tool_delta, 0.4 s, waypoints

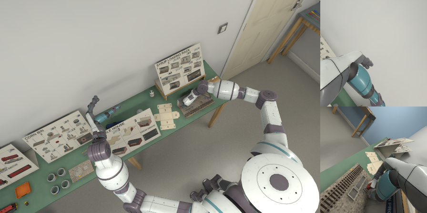R 162 1483 721, -20 97 16, -79 -6 -61, 15, tips 22 34 153, 23 84 154, 9 55 79. L -311 869 437, 45 10 89, 89 -15 -43, 119, tips 21 14 152, 30 -130 154, 6 -130 154. Base. Camera 2392, -3 90 43, 100 4 0

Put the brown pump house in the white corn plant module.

R501500504500500500486t501511497i502489497m500500500 L500500500t500500500
